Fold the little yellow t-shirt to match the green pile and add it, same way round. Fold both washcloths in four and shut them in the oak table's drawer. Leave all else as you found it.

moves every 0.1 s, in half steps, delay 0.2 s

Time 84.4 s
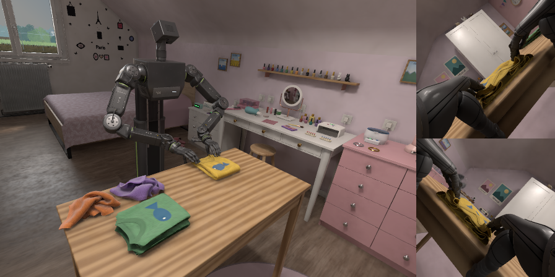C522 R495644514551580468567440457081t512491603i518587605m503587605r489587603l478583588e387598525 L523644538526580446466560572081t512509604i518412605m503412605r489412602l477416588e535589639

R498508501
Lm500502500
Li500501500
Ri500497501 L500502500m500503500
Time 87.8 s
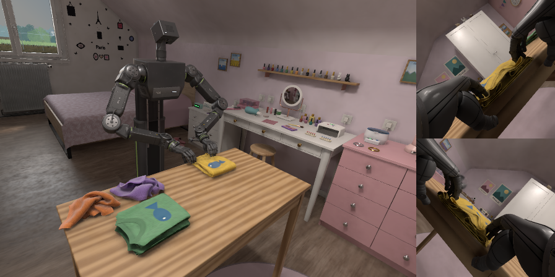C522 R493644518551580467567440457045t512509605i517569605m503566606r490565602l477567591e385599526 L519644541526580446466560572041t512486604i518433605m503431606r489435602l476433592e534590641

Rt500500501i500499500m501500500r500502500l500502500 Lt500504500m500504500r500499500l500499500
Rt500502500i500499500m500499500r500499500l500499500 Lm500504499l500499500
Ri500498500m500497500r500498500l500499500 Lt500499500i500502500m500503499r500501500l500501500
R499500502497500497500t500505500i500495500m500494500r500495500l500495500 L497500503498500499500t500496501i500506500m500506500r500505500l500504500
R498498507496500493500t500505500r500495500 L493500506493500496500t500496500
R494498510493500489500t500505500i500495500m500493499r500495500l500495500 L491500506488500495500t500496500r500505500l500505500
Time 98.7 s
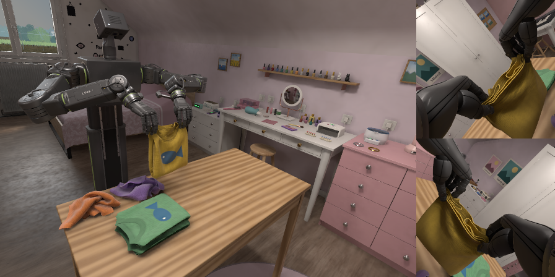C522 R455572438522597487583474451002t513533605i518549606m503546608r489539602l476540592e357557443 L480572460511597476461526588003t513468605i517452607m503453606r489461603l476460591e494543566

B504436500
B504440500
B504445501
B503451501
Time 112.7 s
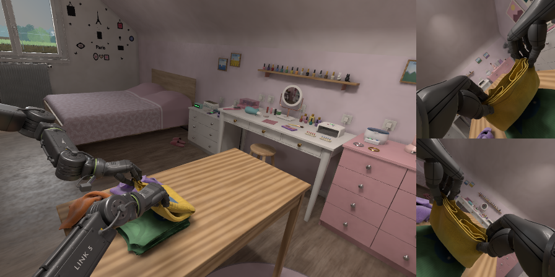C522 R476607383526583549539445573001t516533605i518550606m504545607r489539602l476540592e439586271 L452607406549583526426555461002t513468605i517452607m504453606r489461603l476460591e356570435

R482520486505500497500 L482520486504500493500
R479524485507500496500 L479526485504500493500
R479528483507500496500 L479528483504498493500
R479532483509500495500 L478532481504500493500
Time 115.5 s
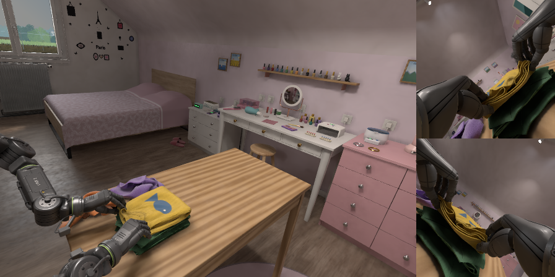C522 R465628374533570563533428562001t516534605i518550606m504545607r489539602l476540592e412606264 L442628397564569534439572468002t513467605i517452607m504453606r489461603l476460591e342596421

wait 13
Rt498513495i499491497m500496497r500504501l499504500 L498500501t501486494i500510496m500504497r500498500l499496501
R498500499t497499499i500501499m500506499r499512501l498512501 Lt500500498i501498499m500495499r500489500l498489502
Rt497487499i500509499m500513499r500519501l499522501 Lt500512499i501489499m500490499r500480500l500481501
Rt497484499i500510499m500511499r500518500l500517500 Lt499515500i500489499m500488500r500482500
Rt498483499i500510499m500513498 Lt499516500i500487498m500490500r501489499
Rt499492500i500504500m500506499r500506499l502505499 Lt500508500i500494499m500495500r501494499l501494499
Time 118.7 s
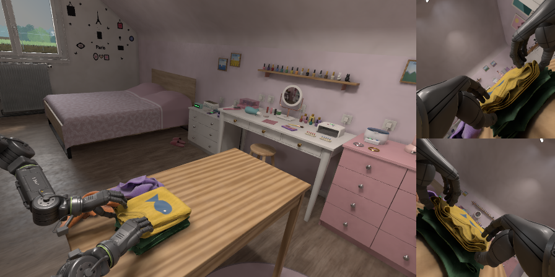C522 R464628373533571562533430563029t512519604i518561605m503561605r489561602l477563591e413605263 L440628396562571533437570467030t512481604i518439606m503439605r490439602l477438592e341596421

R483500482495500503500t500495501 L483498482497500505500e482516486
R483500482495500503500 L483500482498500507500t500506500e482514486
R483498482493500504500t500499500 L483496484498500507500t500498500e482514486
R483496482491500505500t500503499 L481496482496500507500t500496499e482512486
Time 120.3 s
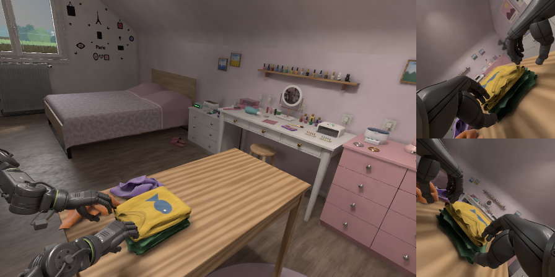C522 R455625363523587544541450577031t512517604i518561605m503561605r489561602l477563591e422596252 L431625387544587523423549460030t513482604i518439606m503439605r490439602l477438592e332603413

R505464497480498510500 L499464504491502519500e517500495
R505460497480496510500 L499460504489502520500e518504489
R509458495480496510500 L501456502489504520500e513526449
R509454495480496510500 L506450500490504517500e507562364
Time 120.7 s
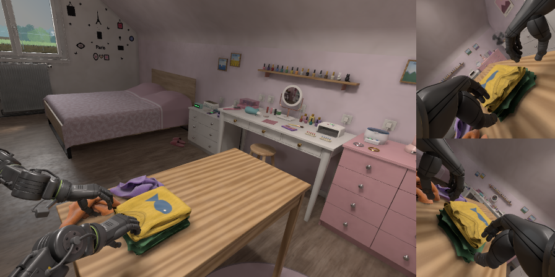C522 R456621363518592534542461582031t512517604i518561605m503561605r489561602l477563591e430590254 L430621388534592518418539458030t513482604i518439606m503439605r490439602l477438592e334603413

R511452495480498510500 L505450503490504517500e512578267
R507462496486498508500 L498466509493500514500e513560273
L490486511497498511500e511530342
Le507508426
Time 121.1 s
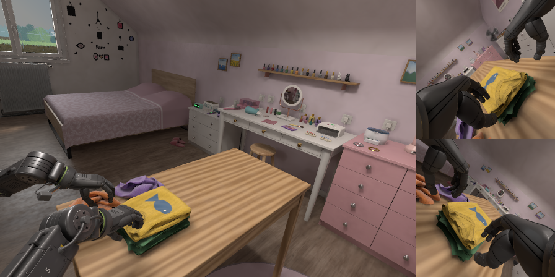C522 R458614362512596524543473586031t512517604i518561605m503561605r489561602l477563591e437583256 L432613388526596511413528459030t513482604i518439606m503439605r490439602l477438592e335611397

R499496502498500501500
hold
R498498501
hold
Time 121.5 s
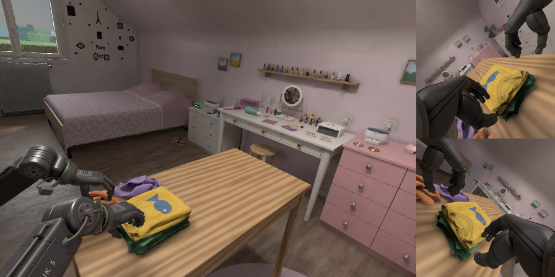C522 R458612362510597522543476587031t512517604i518561605m503561605r489561602l477563591e439581257 L431612389522597510413524458030t513482604i518439606m503439605r490439602l477438592e336614377

B500502499
B498507494
B494517486
B491528476
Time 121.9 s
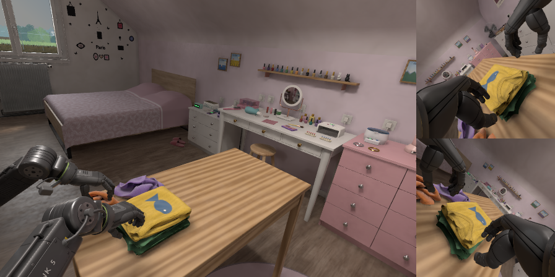C522 R458612361510597522543476587031t512517604i518561605m503561605r489561602l477563591e439581257 L431612389522597511413524458030t513482604i518439606m503439605r490439602l477438592e336614377

B488538468
B486546461
B483553455
B482560450
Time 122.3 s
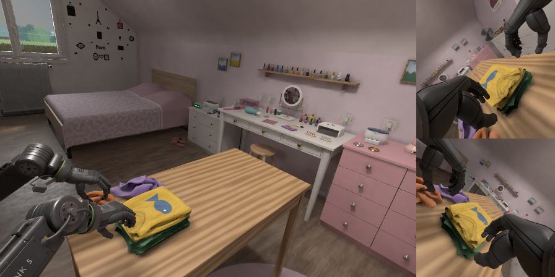C522 R451612361512597521549476584031t512517604i518561605m503561605r489561602l477563591e427581258 L426612390522597509410524464030t513482604i518439606m503439605r490439602l477438592e331615384

B481565446
B481568443
B480569442
L501500502 B480568442
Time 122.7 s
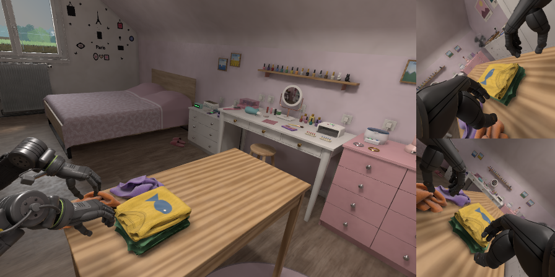C522 R437612362515597519561476576031t512517604i518561605m503561605r489561602l477563591e399581263 L416612395523597506406524478030t513482604i518439606m503439605r490439602l477438592e323614401

B481566444
B482562447
B483557452
B485550458
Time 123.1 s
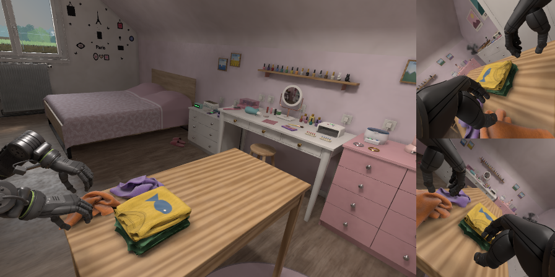C522 R422612365518597516572476565031t512517604i518561605m503561605r489561602l477563591e369581274 L407612401524597502403524493030t513482604i518439606m503439605r490439602l477438592e316614423

B487542465
B489533472
B492523480
B496513489
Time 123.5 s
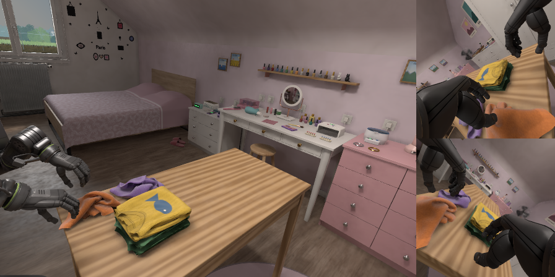C522 R412612370520597514579476556031t512517604i518561605m503561605r489561602l477563591e347581286 L401612407524597499403524504030t513482604i518439606m503439605r490439602l477438592e313614440

B499507494
B500511489
B500523477
B500537463
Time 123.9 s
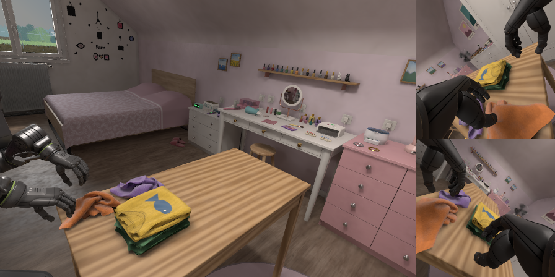C522 R410612370520597513581476553031t512517604i518561605m503561605r489561602l477563591e340581290 L400612408524597498403524508030t513482604i518439606m503439605r490439602l477438592e313614445

B500548452
B501557443
B502563437
B502567433
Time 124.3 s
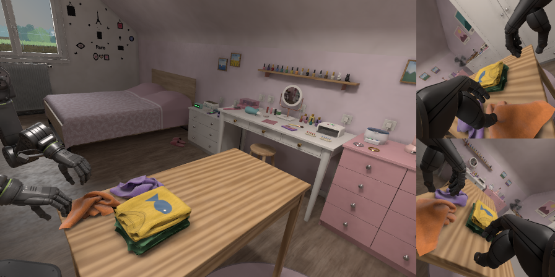C522 R406612372522597511586476544031t512517604i518561605m503561605r489561602l477563591e330581299 L401612411524597496405524518030t513482604i518439606m503439605r490439602l477438592e317614456

B502568431
B502566433
B502562437
B501555444
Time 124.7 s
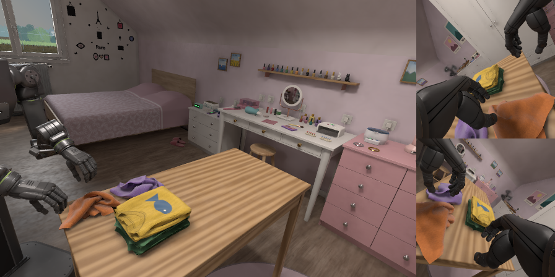C522 R401612377523597507593476527031t512517604i518561605m503561605r489561602l477563591e312581318 L403612415522597491410524536030t513482604i518439606m503439605r490439602l477438592e329614475

B501547453
B500536464
B500524476
B500511489
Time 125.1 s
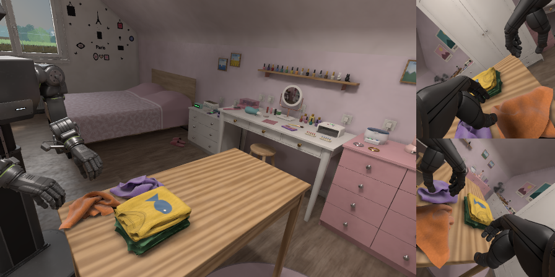C522 R398612381524597503596476512031t512517604i518561605m503561605r489561602l477563591e300581338 L406612419521597488417524550030t513482604i518439606m503439605r490439602l477438592e343614490

hold
hold
hold
hold
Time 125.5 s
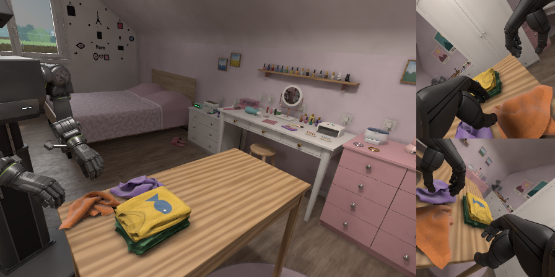C522 R398612382524597502597476509031t512517604i518561605m503561605r489561602l477563591e298581343 L406612419520597487418524552030t513482604i518439606m503439605r490439602l477438592e347614493

hold
hold
hold
hold
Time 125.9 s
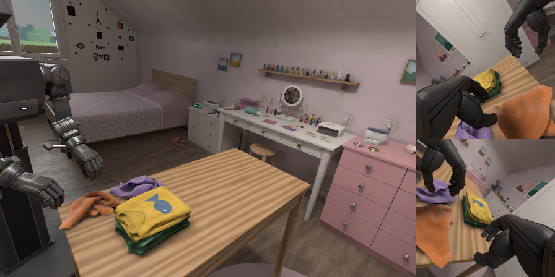C522 R397612382524597502597476509031t512517604i518561605m503561605r489561602l477563591e298581343 L406612419521597487418524552030t513482604i518439606m503439605r490439602l477438592e347614493

R492502500501494496500t500499500i500502500m500501500r500502500l500502500 L514494507495502503500t500505500i500495500m500495500r500495500l500495500
R485506498503488489500 L530488513492506508500t500511500i500490500m500490500r500489500l500489500
R476512494504482484500 L551482519487508514500t500515500i500486500m500486500r500487500l500487500e555492518
R471518493507476479500 L563478525484510517500r500489500e578486535
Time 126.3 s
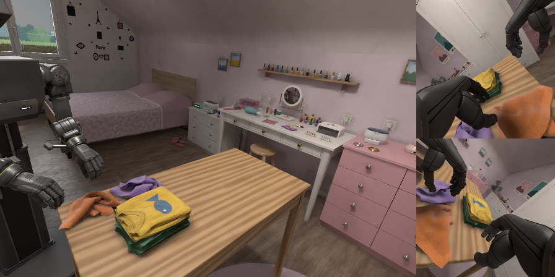C522 R397612381525597503596475510032t512517604i518562605m503562605r489562602l477563591e298581343 L407612420520597486418524552034t512484604i518437606m503437605r489437602l477435592e347614494

R469524494506472476500 L571474533480512520500l500496499e598476556
R467530494507470473500 L575470540477514523500t500502500l500498499e607466573
R470536498509468471500 L573464549475514523500e606456587
R473542499511466470500 L569460556474516526500e597448598
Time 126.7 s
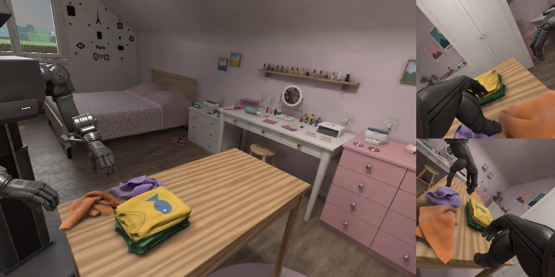C522 R393615380535593510591464522033t512517604i518563605m503562605r489563602l477564591e290578341 L417609423510597477419521555059t512497604i518425606m503425605r489424602l477424591e357613498

R479544499513466470500 L558460563472516526500e582444604
R482544496514468469500e553422465 L549460567470516527500e564440607
R488548493514470469500e567442478 L542460572467516530500e547440605
R487554497517468471500 L541458574465518530500e530448589
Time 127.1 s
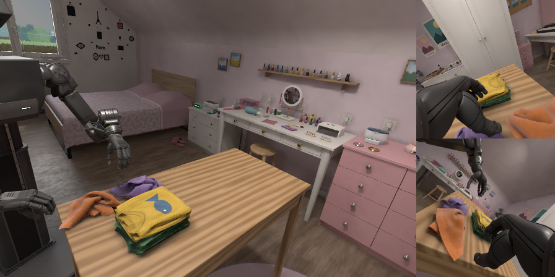C522 R390622382546586523578448536033t512517604i518563605m503562605r489563602l477564591e287571337 L427603430494593464422518559060t512497605i518425606m503425605r489424602l477425592e373605512

R487560506519464472500 L536458573463518531500
R490562509520464474500 L536458571462516529500
R492558510517468477500 L532460564466514526500
R496550509513474480500 L527466555471512522500e510482522
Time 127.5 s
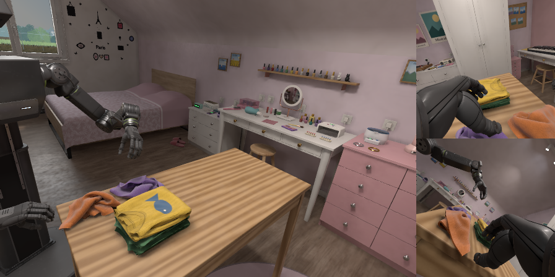C522 R389630381555574539561433542033t512517604i518563605m503562605r489563602l477564591e297565335 L433597441475583449425516564060t512497605i518425606m503425605r489424602l477425592e379597527

R498536507510482485500 L517474539479510516500e511484518
R497520505 L509484525
hold
R499502502500498500500
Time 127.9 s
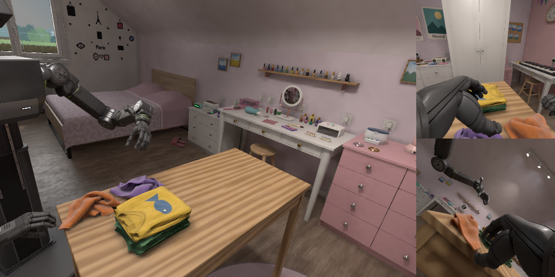C522 R389637383556565552548424544033t512517604i518563605m503562605r489563602l477564591e305572339 L437592449463571440427517566060t512497605i518425606m503425605r489424602l477425592e380594531

hold
hold
R498498501
hold
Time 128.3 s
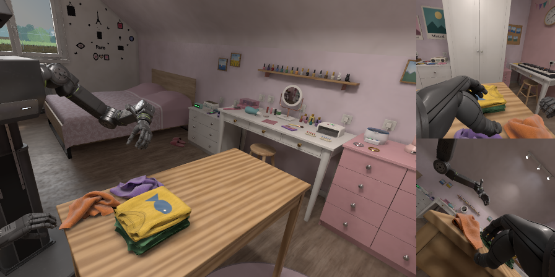C522 R388638383556564553547423544033t512517604i518563605m503562605r489563602l477564591e307573340 L437591450462570439427518566060t512497605i518425606m503425605r489424602l477425592e381593532

hold
L498500499
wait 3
R501498504t500501500i500499500m500499500r500499500l500498500
R504500507t501502500m500500501r500497500l500497500
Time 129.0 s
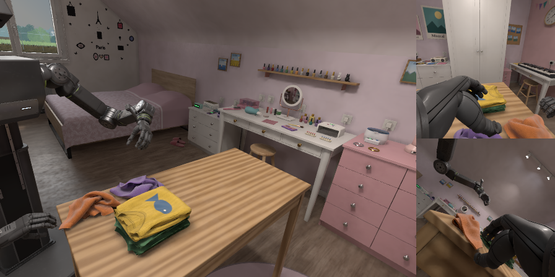C522 R388638383555564553547424544033t512517604i518563605m503562605r489563602l477564591e307573340 L437591450462570439427517566060t512497605i518425606m503425605r489424602l477425592e381593532

R509500510500498500500t501507499i500496500m500499500
R511502511t500501500i500499500
R514504513500496500500t500506499i500497499m500497499
R512506515t500498501i500499500m500498500
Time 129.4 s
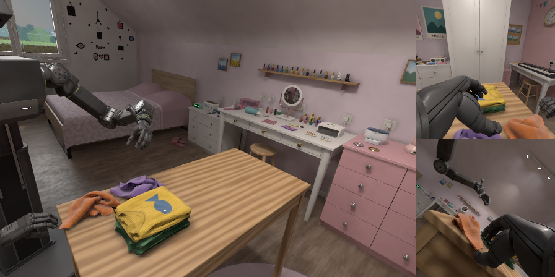C522 R389638384555564553547424545028t513520604i518561605m503562605r489561602l477562591e307573341 L437591450462570439427517566060t512497605i518425606m503425605r489424602l477425592e381593532

R512508515500496500500t500503500i500497500m500499500
R512510515t501508499i500495500m500498500
R512512513t500498500i500501500m500500501
R512514513m500500501
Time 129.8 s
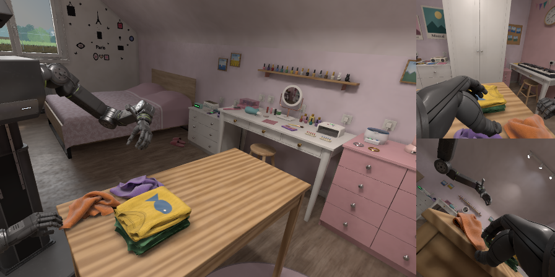C522 R392639386554564554546424545025t513521604i518558605m503560605r489560602l477562591e310574342 L437591450462570439427517566060t512497605i518425606m503425605r489424602l477425592e381593532

R511516511m500501500
R509518512
R509518510
R506516507
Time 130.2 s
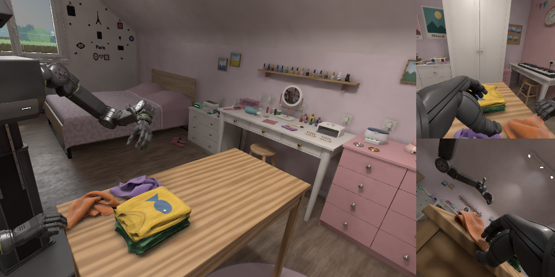C522 R394642388554564554546424546027t513520604i518560605m503560606r489560602l477562591e313577344 L437591450462570439427517566060t512497605i518425606m503425605r489424602l477425592e381593532

R503510505
hold
hold
R498500501m500499500
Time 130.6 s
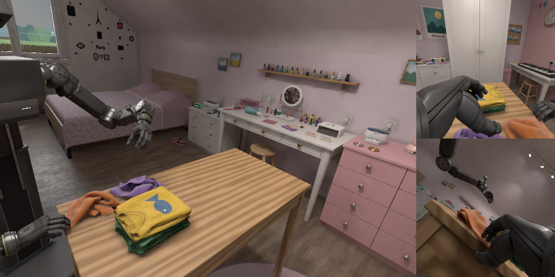C522 R395644389554564554546423546028t513519604i518560605m503560605r489560602l477562591e315579346 L437591450462570439427517566060t512497605i518425606m503425605r489424602l477425592e381593532

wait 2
R498498499501498498500t500504500i500496500m500495500r500495500l500495500
R496496499
R495494497t500504500i500496500m500495500l500495500
R495494497501500498500t500503500i500495500m500494499r500495500l500495500
R495494495503500497500t500503500m500494499r500495500l500495500
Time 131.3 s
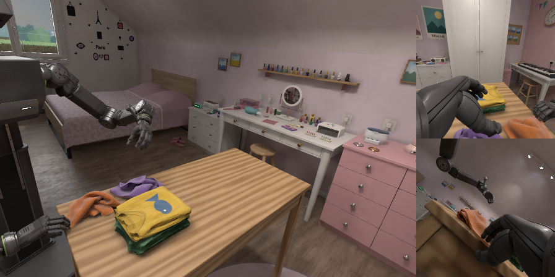C522 R395644389554564555544423545023t513522604i518557605m503559606r489556602l476557591e315579347 L437591450462570439427517566060t512497605i518425606m503425605r489424602l477425592e381593532

R495494495t500503500i500495500m500494500l500495500
R495494495503500497500t500503500i500495500m500495500r500495500l501495500
R493494498t500503500i500495500m500495500r500495500l501495500
R493494498503500497500t500504500i500494500m500494499r500495500l500495500
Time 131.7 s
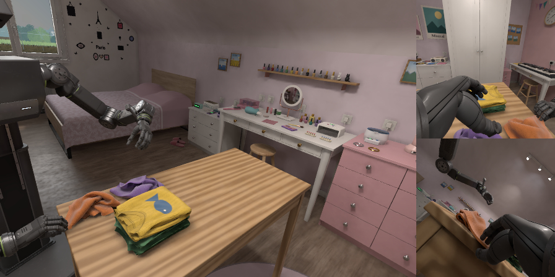C522 R394643388555562556543422544015t513525604i518553605m503553606r489551602l476552591e314579346 L437591450462570439427517566060t512497605i518425606m503425605r489424602l477425592e381593532

R493494498i500494500m500494500r500495500l500496500
R495494497t500504500i500494499m500494499r500495500l500496500
Rt500504500i500493499m500494499r500495500l500495500
Rt500504500i500493499m500493499r501494500l500495500
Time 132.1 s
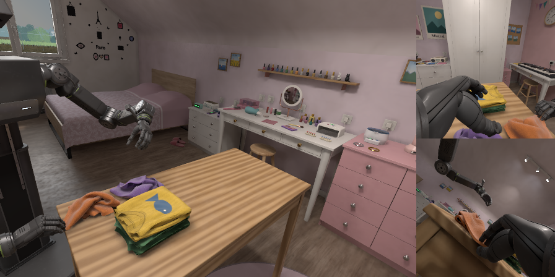C522 R394642388556561557542421543006t513529604i518547606m503547606r489545602l477546592e313579346 L437591450462570439427517566060t512497605i518425606m503425605r489424602l477425592e381593532

Rt500505500l500495500
Rt500506500i499494498m501493499
Rt500508499m501497498
Rt500507498m501496498
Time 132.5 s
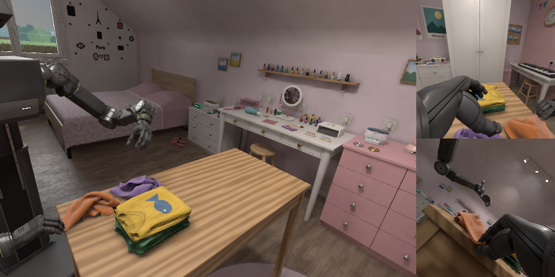C522 R393642388556560557542420543002t513530605i518543606m503544607r490539603l476541592e313579346 L437591450462570439427517566060t512497605i518425606m503425605r489424602l477425592e381593532

Rt501513496i499491497m500493497
Rt502519492i499488495m501491496
Rt502520492i498487495
hold
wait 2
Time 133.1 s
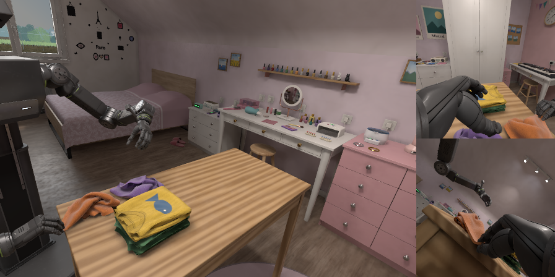C522 R393642387556560557542420543000t513531605i518543606m504544607r490539602l477539592e313579346 L437591450462570439427517566060t512497605i518425606m503425605r489424602l477425592e381593532

hold
R499488502
R496476501
R496462501499500502500e492470479
R496454499497502503500e489464474
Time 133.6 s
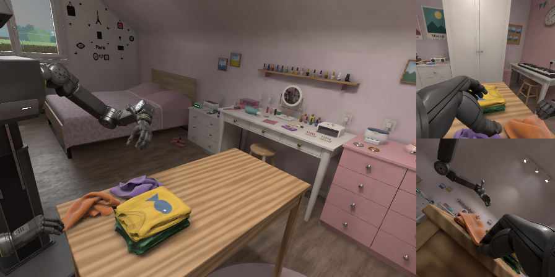C522 R393642387556560557542420543000t511531605i514542605m504544607r490538602l477539592e313579346 L437591450462570439427517566060t512497605i518425606m503425605r489424602l477425592e381593532

R499450502497504503500
R499448504497506503500
R502446508497508505500
R505442509497508505500
